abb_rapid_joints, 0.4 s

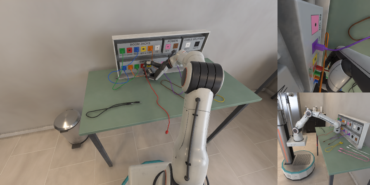R joints 17 36 78 31 87 47, 774 45 99, 35 94 0, 1 0 -100, 6, tips 25 47 154, 25 86 157, 9 62 105, -14 57 94, -30 55 84. Torso joints 313. Base. Camera 24 148 583, 71 -7 -70, -10 -100 0
MoveAbsJ [17.3,35.7,78.1,31.0,87.0,46.7], vmax, fine, tool0;
g_MoveTo 5.5;
Set_thumb [24.6,47.1,154.4];
Set_index [25.1,86.2,156.7];
Set_middle [9.1,61.7,104.9];
Set_ring [-14.2,57.4,94.3];
Set_little [-30.1,55.5,84.3];
Set_torso [312.5];
Set_base [0.0,0.0,0.0];

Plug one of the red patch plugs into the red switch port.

MoveAbsJ [17.2,35.6,78.1,31.0,87.0,46.8], vmax, fine, tool0;
g_MoveTo 0.0;
Set_thumb [24.7,52.5,154.4];
Set_index [25.9,77.6,156.8];
Set_middle [9.0,61.7,104.9];
Set_ring [-14.3,57.7,93.6];
Set_little [-29.7,55.4,84.5];
